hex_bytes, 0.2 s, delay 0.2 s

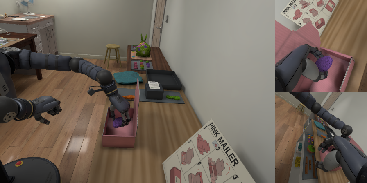R -306 444 530, 10 94 33, 28 -34 90, 34, tips 15 22 125, 24 71 126, 6 71 125, -10 40 66, -22 39 60. L -46 538 637, 0 100 0, -83 0 56, 45, tips 15 -17 124, 23 -76 125, 7 -77 125, -10 -42 56, -22 -41 52. Base. Camera 1428, 4 50 87, 100 -8 0

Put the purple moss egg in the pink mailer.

800800800800800800A6980080080080080080080080080080080080080080080080480395E800800800AEE8008008008008008007F58027F4800800800800800800800800800
